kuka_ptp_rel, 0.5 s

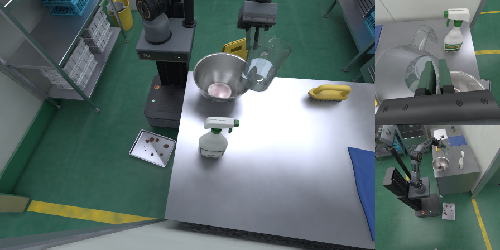R joints -59 25 78 -58 57 -103, 472 432 1190, 83 1 -56, 7 -99 10, 11. Torso joints 500. Camera 941 308 1551, -45 -9 -89, -13 99 -4

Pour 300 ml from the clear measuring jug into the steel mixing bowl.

PTP_REL {A1 0.98, A2 -7.94, A3 19.54, A4 -15.51, A5 11.07, A6 19.82}
GRIP(0.2)
